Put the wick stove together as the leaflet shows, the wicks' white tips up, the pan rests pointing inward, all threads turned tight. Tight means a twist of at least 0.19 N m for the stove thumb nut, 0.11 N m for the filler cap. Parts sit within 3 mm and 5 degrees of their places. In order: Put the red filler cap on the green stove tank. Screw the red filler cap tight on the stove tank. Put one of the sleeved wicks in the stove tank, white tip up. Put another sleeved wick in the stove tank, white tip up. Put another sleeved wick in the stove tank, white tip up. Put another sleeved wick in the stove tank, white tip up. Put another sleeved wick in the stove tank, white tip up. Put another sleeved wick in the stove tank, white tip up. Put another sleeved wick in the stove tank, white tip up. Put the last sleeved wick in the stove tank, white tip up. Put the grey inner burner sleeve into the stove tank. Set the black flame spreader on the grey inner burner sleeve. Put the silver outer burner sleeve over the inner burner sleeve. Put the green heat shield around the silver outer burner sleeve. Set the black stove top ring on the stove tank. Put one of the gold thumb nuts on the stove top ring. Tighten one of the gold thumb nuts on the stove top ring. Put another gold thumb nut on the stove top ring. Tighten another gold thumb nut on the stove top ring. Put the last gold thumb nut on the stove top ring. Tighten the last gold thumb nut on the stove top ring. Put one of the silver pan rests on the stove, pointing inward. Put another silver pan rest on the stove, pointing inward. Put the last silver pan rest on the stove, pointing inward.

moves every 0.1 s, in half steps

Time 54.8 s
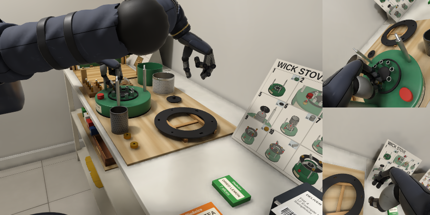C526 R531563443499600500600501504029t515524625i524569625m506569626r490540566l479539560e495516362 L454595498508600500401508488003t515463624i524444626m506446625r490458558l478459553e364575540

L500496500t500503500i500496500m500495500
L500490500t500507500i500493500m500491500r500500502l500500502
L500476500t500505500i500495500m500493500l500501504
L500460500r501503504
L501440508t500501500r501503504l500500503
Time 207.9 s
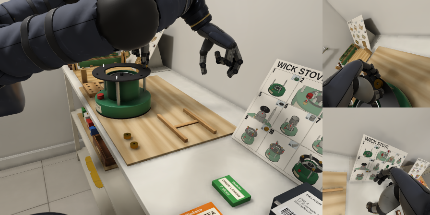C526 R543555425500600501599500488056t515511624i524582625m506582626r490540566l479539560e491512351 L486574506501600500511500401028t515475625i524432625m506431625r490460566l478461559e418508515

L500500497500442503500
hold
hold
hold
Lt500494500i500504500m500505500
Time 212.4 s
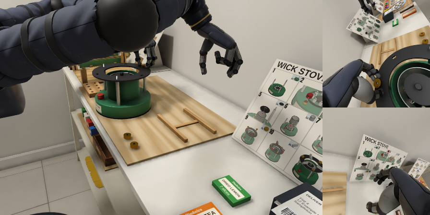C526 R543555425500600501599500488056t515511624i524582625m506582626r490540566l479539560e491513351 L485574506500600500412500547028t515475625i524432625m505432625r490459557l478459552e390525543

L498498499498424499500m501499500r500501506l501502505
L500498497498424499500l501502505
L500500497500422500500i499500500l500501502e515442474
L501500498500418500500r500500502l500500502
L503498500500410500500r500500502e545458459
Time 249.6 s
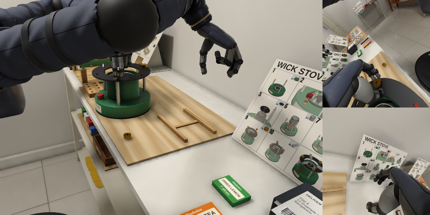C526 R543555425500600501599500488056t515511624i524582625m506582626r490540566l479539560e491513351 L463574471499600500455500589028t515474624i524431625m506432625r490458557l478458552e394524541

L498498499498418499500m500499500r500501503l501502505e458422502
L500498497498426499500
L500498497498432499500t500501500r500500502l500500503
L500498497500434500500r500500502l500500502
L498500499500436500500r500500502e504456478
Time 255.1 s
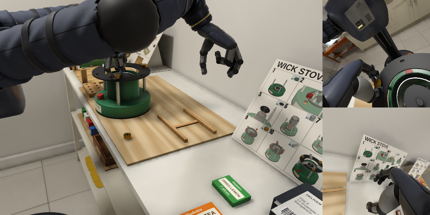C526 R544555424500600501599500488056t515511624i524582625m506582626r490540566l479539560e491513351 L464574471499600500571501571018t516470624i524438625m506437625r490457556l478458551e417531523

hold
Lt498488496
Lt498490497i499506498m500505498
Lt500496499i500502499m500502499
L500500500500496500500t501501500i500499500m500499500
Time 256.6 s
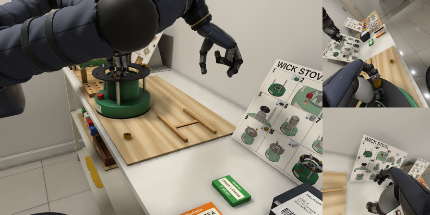C526 R543554425500600501599500488056t515511624i524582625m506582626r490540566l479539560e491513351 L463574471500600499429501571028t515475624i523432625m506431625r490459563l479461557e389514541

L498500496498434499500r500500502
L500500497500436500500r500500502l500500502
L498498499500436500500e506464479
L498500499500434500500e518508494
L500500500500428500500e532520492
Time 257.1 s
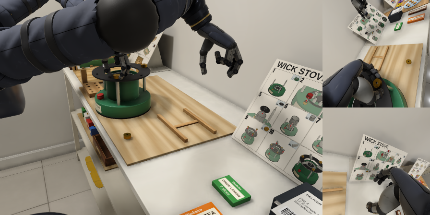C526 R543555424500600501599500488056t515511624i524582625m506582626r490540566l479539560e491513351 L463575470500600499401501516029t515475624i523431625m506431625r490459566l478461559e389504536

L502500501500414500500
L501500498500404500500
L504498495500402500500e572468432
L502498497500400500500
L500500500502400501500e569478419
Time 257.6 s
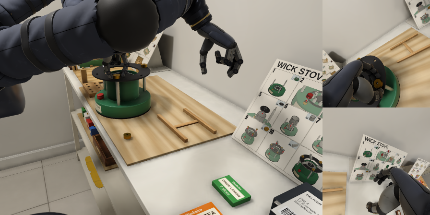C526 R543555424500600501599500488056t515511624i524582625m506582626r490540566l479539560e491513351 L463574470502600499426501433029t515475624i523431625m506431625r490459566l478461559e405500523

L500502500500400503500
L500500500500400503500e552492424
L500502500500402503500e544494428
L500500500502402501500
L500500500502420501500e533524468
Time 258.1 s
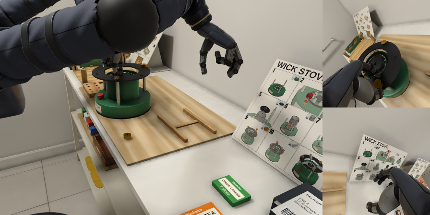C526 R543555424500600501599500488056t515511624i524582625m506582626r490540566l479539560e491513351 L464574470502600501509501400029t515475624i523431625m506431625r490459566l478461559e419498504

L500500500499460502500
hold
L497500500500500500500
hold
hold
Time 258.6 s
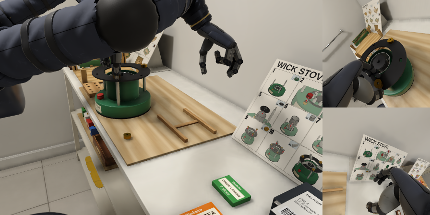C526 R543555425500600501599500488056t515511624i524582625m506582626r490540566l479539560e491513351 L463574470501600501519501402029t515475624i523431625m506431625r490459566l478461559e421501503

Lt500496500i500504500m500504500
L500500500500502500500
L500500500500504500500i500504500m500504500
Lt500497500i500504500m500504500e497490495
L500500500500502500500i500504500m500504500
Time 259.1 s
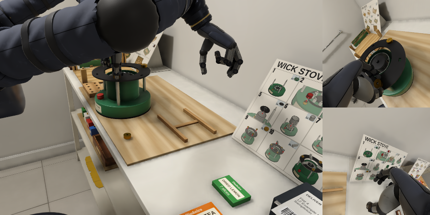C526 R543555425500600501599500488056t515511624i524582625m506582626r490540566l479539560e491513351 L464574470501600501517501401020t515471624i524436625m506436625r490459566l478461559e420500502

L500500500500510500500t500499500i500500499m501500500e494486498
L500500500500548500500t500494498i499502499m500502499r500500499l501500499e479476514
L499500502500586500500t501488497i499505499m500505498r500500497l501500497
L497498500500602500500t501488497i499506499m499506498
L496498502500604500500t500488496i499506498m500507497r500500497l501500497
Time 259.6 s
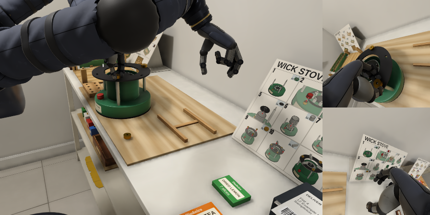C526 R543555424500600501599500488056t515511624i524582625m506582626r490540566l479539560e491513351 L464574470501600500463501407018t517469624i523437625m506436625r490459563l479461557e414496509

L498500503500606500500t499488496i499507498r500500497
L499500502500606500500l500500498
L499498502498606499500r500500497l500500498e426528587
L498498503498604499500
L498498503498596499500r500499497l500499498
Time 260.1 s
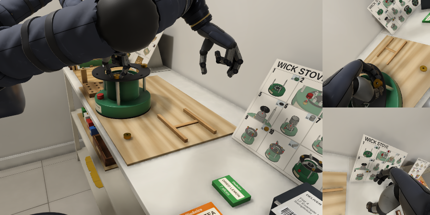C526 R543555425500600501599500488056t515511624i524582625m506582626r490540566l479539560e491513351 L463575470500600499401500490017t517469624i523437625m507436625r490460559l479461554e396502531

L499500502498586499500e447528545
L499500502500580500500
L500498503500574500500t498488497m499507498r500499498l500499499
L500498503497568500500
L500498503497568500500e500570526
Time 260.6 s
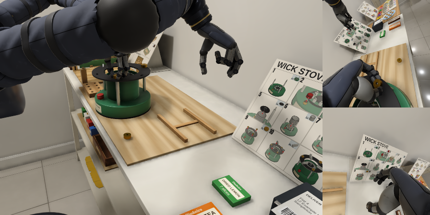C526 R543555424500600501599500488056t515511624i524582625m506582626r490540566l479539560e491513351 L463575470500600499415500552017t516469624i523438625m506436625r490458556l478459552e387510539

L502500504498574499500
L502500504500578500500
L503500502499584502500
L503500502499596502500
L502500501499604502500e571540462
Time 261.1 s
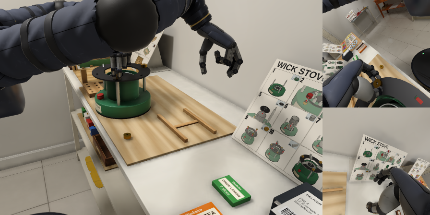C526 R543555425500600501599500488056t515511624i524582625m506582626r490540566l479539560e491513351 L463575471499600499486501599017t516469624i523438625m506436625r490458556l478459551e396528540

L503500500499606502500
L503500500502606501500
L503500500502606501500e577506431
L501500498500578503500
L501500498500536503500
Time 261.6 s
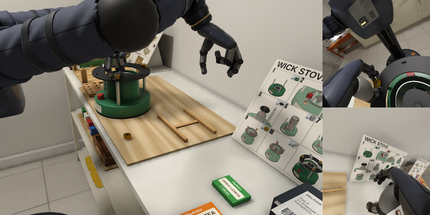C526 R544555425500600501599500488056t515511624i524582625m506582626r490540566l479539560e491513351 L463575471499600500565501576017t516469624i523438625m506437625r490458556l478459551e415532525

hold
hold
hold
Lt497492498i500504499m500505498r500499500l500499499
Lt498494498i500503499m500503498
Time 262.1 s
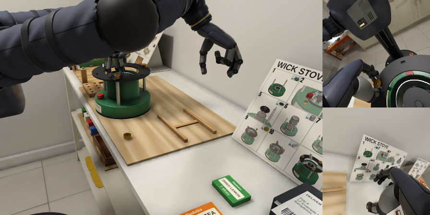C526 R543555425500600501599500488056t515511624i524582625m506582626r490540566l479539560e491513351 L463575471498600500566501575018t516470624i524438625m506437625r490458556l478458551e416533524

L501500498500498500500t499498500i500501500m500501500l500501500
L501500498500488500500t500501500i500499500m500499500r500501500l500501501
L500500500500450500500t500502500i499498500m500498500e464494536
L498500499500414500500t500503500i499496500m500497500
L496498502500400500500t500503500m500496500
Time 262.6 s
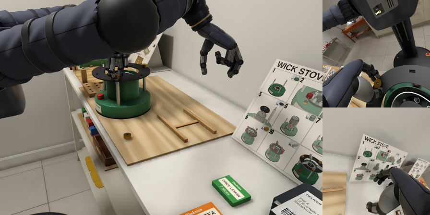C526 R544555424500600501599500488056t515511624i524582625m506582626r490540566l479539560e491513351 L464575470498600500527500596024t515473624i523434625m506433625r490458556l478459552e409532531

L496498502498396499500i500498500e420484559
L497500500498396499500i500498500r500501502l501500501
L498498499498400499500i501498500r500501504l501500503e433454534
L500498497498408499500l501501503e445434518
L498498499498418499500r500500506
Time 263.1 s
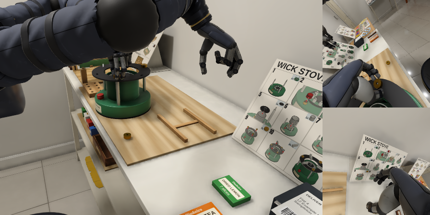C526 R543555425500600501599500488056t515511624i524582625m506582626r490540566l479539560e491513351 L463575470499600499446500584028t515475624i524431625m506431625r490459560l478459554e391521541

L498498499498424499500l501502503e472428493
L498500499498428499500r500500504l501502503
L500500497500432500500
L500500497500430500500r500500502l500500502e510440467
L500498500500426500500
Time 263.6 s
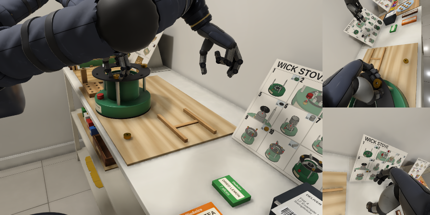C526 R543555425500600501599500488056t515511624i524582625m506582626r490540566l479539560e491513351 L463575470500600499403501525029t515475624i524431625m506431625r490460566l479462558e388504537

L501498498500424500500e532464462
L501500498500414500500l500499501
L501500498500404500500e562464434
L503498500500398500500l500500501
L501500498500396500500e570474415
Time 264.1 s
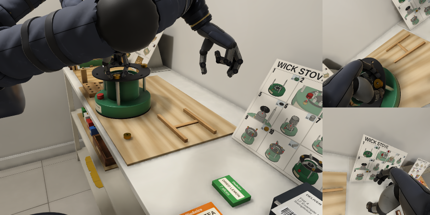C526 R543555425500600501599500488056t515511624i524582625m506582626r490540566l479539560e491513351 L463574470502600499418501442029t515475624i524431625m506431625r490460566l479461560e401495522

L501500498500396500500
L500500500500396503500e560496420
L500502500500396503500
L500500500500398503500
L498500499499428502500
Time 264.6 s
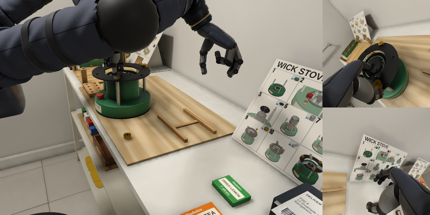C526 R543555424500600501599500488056t515511624i524582625m506582626r490540566l479539560e491513351 L464574470502600501499501400029t515475624i524431625m506431625r490460566l479461560e417495503

L498502499499470502500
hold
L497500500
hold
hold
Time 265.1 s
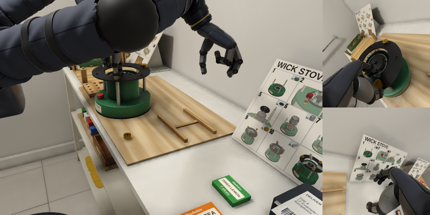C526 R543555425500600501599500488056t515511624i524582625m506582626r490540566l479539560e491513351 L464574470501600501505501400029t515475624i524431625m506431625r490460566l479461560e418496501

Lt500495500i500505500m501505500
L500500500500502500500
Lt499495500i500505500m500505500
L500500500500504500500t499500500i500501500m500501500
Lt500490497i499504499m499505498r500500499l500500499
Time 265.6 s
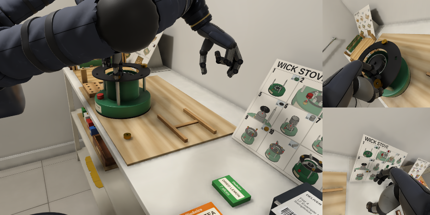C526 R543555425500600501599500488056t515511624i524582625m506582626r490540566l479539560e491513351 L464575470501600501503501400021t515471625i524436625m506436626r490460566l479461560e418496502

L497500500500510500500t502479493i498509497m499510496r500500497l501500497e496492499
L497500500500544500500t503473489i498513495m499513494e480484515
L499498502500580500500r500500497l501499497
L498498503500596500500t501474490i498513495m500513494r500500497l501500497
L498498503500598500500i498513496l500500498e448496569
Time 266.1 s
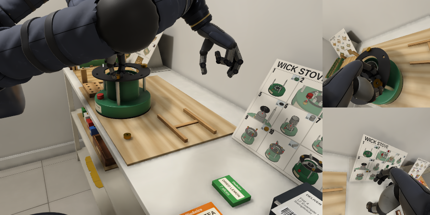C526 R543555424500600501599500488056t515511624i524582625m506582626r490540566l479539560e491513351 L464575470501600500446500416016t517469624i523438625m506437625r491460562l480461555e412493509

L499498502500598500500r500500497l500500498
L499498502498600499500t500474490l500500498e434516581
L498498503498600499500r499500497l500499498
L498498503498598499500
L499498502498590499500e441530558
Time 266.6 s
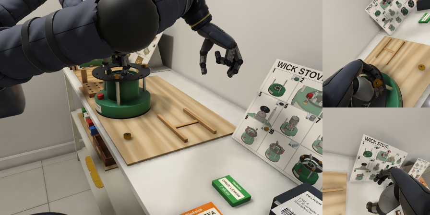C526 R543555425500600501599500488056t515511624i524582625m506582626r490540566l479539560e491513351 L463575470500600499400500493016t516468624i523438625m506437625r490460558l479460553e395499530

L499498502500582497500r500499498l500499499e453510534
L500498503498574499500
L500498503500568500500
L500498503498566499500t499475490r500498499l500499499e491550528
L502498501498566499500e504588534
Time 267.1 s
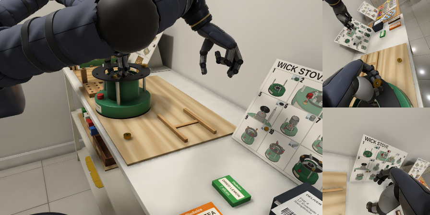C526 R543555424500600501599500488056t515511624i524582625m506582626r490540566l479539560e491513351 L463575470500600499418501557016t517468624i523438625m506437625r490458556l478458551e387506538

L502498501499570502500e515616532
L502498501499574502500e528614517
L502498501499584502500
L502500501500594500500
L500500500500600500500t494475490i498515495m500511496
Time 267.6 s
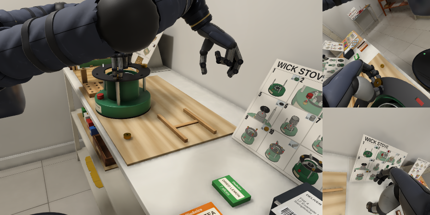C526 R544555425500600501599500488056t515511624i524582625m506582626r490540566l479539560e491513351 L464575471499600500482500598015t519468624i524436626m505439624r490457556l478458551e396530540

L498498499500600500500t493476490m501510496
L497498498499572502500t494478491m501508496e554512461
L494498498500532500500t493476491i498517494
L493498499t492477491m501506497
hold
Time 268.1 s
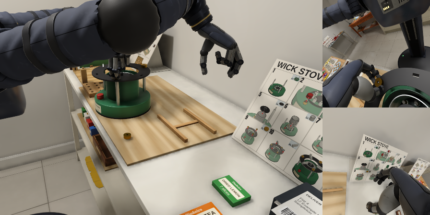C526 R544555425500600501599500488056t515511624i524582625m506582626r490540566l479539560e491513351 L464575471499600499523501597015t520468624i524435626m505441624r490457556l478458551e407534533

L494498501502502501500t491477491i498516494m501505498
L494498501502528501500
L496500499500566500500t490478491e545496459
L496498499500560500500
L494498501502528501500t491479492
